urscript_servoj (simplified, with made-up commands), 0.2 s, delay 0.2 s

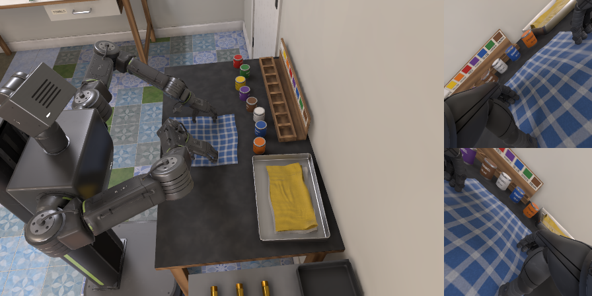R joints 94 -20 -113 88 58 -81 117, 403 199 12, 2 0 -100, 100 0 2, 71, tips 13 -2 104, 18 81 106, 3 81 105, -11 82 102, -23 80 90. L joints 103 99 -124 126 49 -43 43, 405 392 12, 2 0 -100, -100 1 -2, 71, tips 12 3 104, 18 -81 105, 3 -81 105, -11 -82 102, -23 -81 89. Torso joints 635. Base. Camera 501 -534 998, -2 62 -79, 100 -3 -5
right: servoj([1.6414, -0.3569, -1.9727, 1.5278, 1.0196, -1.4055, 2.0481])
right: rq_move(30)
right: set_thumb([0.013, -0.002, 0.104])
right: set_index([0.018, 0.081, 0.106])
right: set_middle([0.003, 0.081, 0.105])
right: set_ring([-0.011, 0.082, 0.102])
right: set_little([-0.023, 0.080, 0.090])
left: servoj([1.7985, 1.7347, -2.1694, 2.2024, 0.8562, -0.7430, 0.7515])
left: rq_move(31)
left: set_thumb([0.012, 0.003, 0.104])
left: set_index([0.018, -0.081, 0.105])
left: set_middle([0.003, -0.081, 0.105])
left: set_ring([-0.011, -0.082, 0.102])
left: set_little([-0.023, -0.081, 0.089])
set_torso([0.635])
set_base([0.000, 0.000, 0.0000])

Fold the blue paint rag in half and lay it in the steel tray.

right: servoj([1.6352, -0.3604, -1.9803, 1.5209, 1.0151, -1.4011, 2.0488])
right: rq_move(91)
right: set_thumb([0.013, 0.006, 0.105])
right: set_index([0.018, 0.075, 0.106])
right: set_middle([0.004, 0.079, 0.105])
right: set_ring([-0.011, 0.073, 0.102])
right: set_little([-0.023, 0.071, 0.092])
left: servoj([1.7951, 1.7291, -2.1784, 2.1958, 0.8489, -0.7343, 0.7607])
left: rq_move(96)
left: set_thumb([0.012, -0.001, 0.104])
left: set_index([0.018, -0.070, 0.105])
left: set_middle([0.003, -0.076, 0.105])
left: set_ring([-0.010, -0.074, 0.102])
left: set_little([-0.023, -0.071, 0.092])
set_base([0.000, 0.000, -0.0002])
